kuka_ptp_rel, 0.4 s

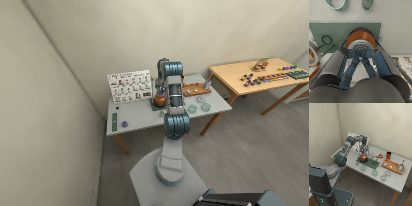R joints 41 -17 42 78 0 60 -52, 610 -305 175, 0 0 -100, 89 46 0, 5, tips 0 -11 156, 12 0 157, 0 13 156, -12 0 156. Torso joints 587. Base. Camera 8 123 837, 57 -34 -75, -51 -86 0

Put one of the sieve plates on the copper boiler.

PTP_REL {A1 0.02, A2 0.01, A3 0.71, A4 0.36, A5 -0.01, A6 -1.06, A7 -0.02}
GRIP(0.0)
SET_index({index_x 0.0, index_y 0.0, index_z 0.9})
